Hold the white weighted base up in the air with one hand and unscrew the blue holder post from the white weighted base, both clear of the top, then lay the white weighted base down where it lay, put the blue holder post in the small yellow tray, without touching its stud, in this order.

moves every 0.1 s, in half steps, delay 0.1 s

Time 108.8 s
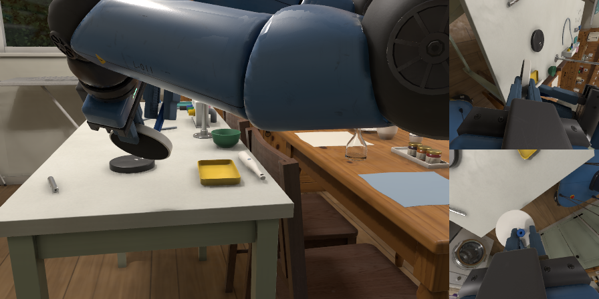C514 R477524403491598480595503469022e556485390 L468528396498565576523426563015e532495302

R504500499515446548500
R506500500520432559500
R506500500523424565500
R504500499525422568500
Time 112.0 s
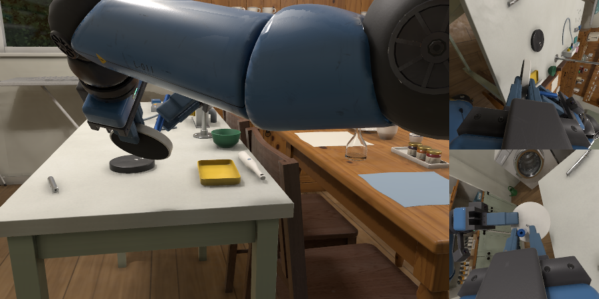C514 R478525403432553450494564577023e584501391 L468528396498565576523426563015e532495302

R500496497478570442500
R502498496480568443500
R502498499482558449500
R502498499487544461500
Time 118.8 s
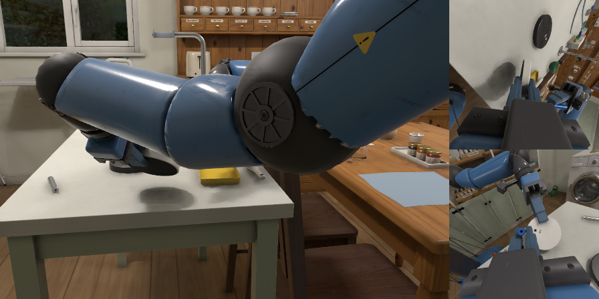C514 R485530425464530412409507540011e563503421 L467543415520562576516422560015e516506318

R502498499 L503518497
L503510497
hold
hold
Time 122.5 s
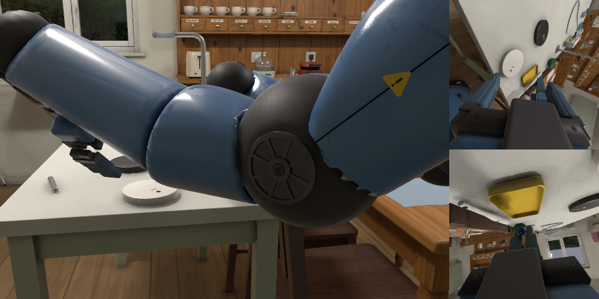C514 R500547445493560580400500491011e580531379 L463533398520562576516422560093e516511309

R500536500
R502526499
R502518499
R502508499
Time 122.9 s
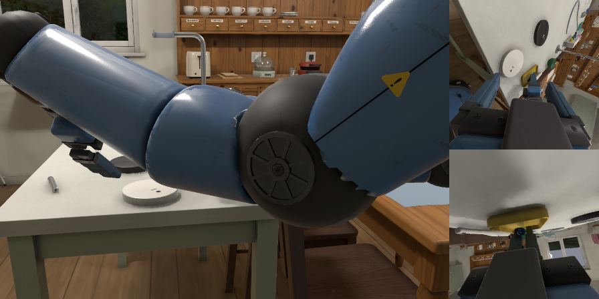C514 R500557445492560580400500491011e581532379 L463533398520562576516422560093e516511309

hold
hold
R500502500500500500521
hold
hold
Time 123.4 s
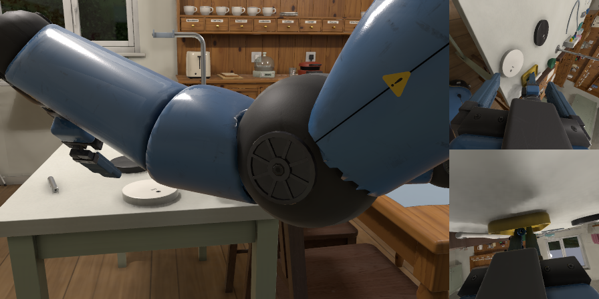C514 R500558445492559580400500491011e582532379 L463533398520562576516421560093e516511309

hold
hold
hold
hold
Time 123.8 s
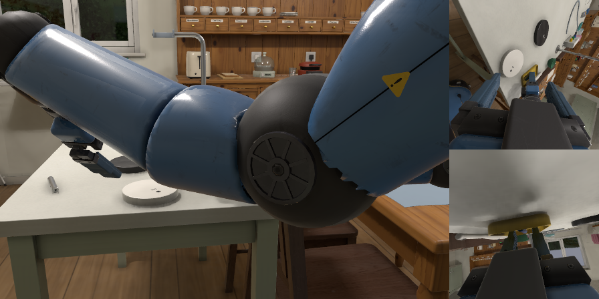C514 R500558445492559580400500491032e582532379 L463533398520562576516422560093e516511309

hold
R500498500
hold
R500488500
R502474499
R500458497
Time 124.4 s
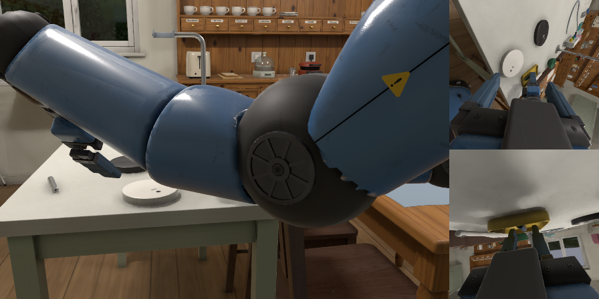C514 R500556445492560580400500491032e581532379 L463533398520562576516422560093e516511309

R500444494
R502432485
R505424472
R504420465
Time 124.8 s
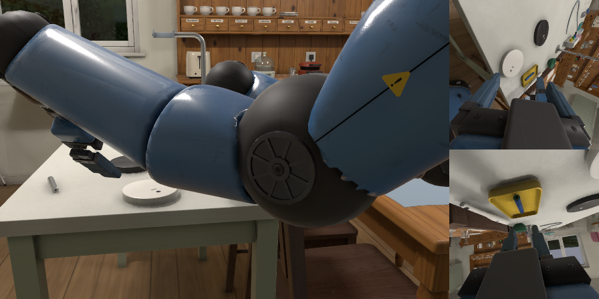C514 R500543443492560580400500490032e580531379 L463533398520562576516421560093e516511309

R504420462
R504430465
R505446472
R503464482
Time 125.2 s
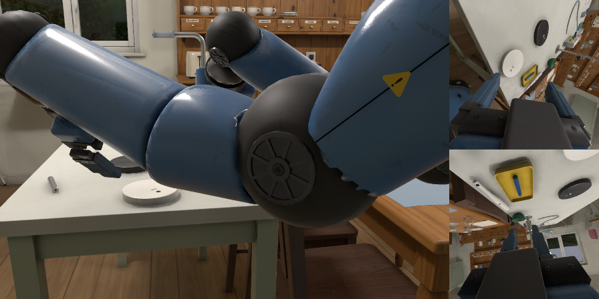C514 R501527435492560580400500490032e576529377 L463533398520562576516421560093e516511309

hold
R500496500
hold
hold
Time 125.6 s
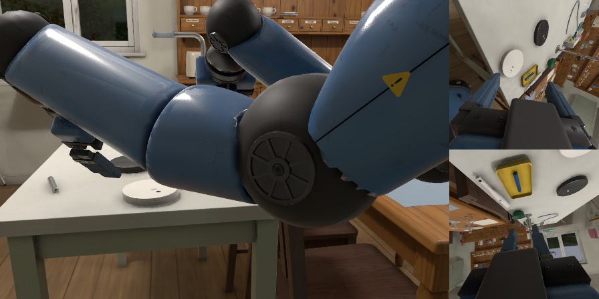C514 R501524433492560580400500490032e574529377 L463533398520562576516421560093e516511309

hold
hold
R500500500
hold
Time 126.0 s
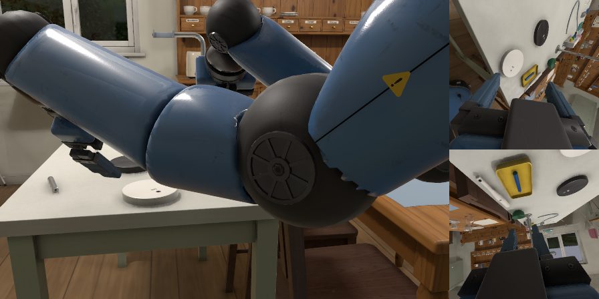C514 R501524433492559580400500491032e574529377 L463533398520562576516421560093e516511309

hold
hold
hold
hold
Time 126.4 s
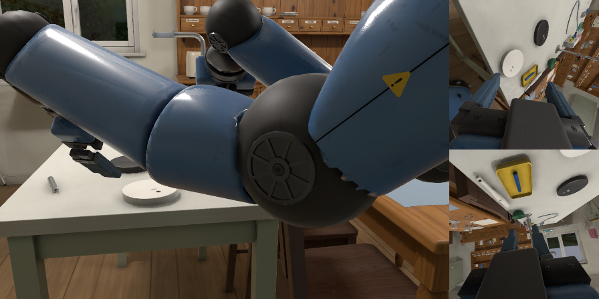C514 R501524433492559580400500491032e574529377 L463533398520562576516421560093e516511309

done
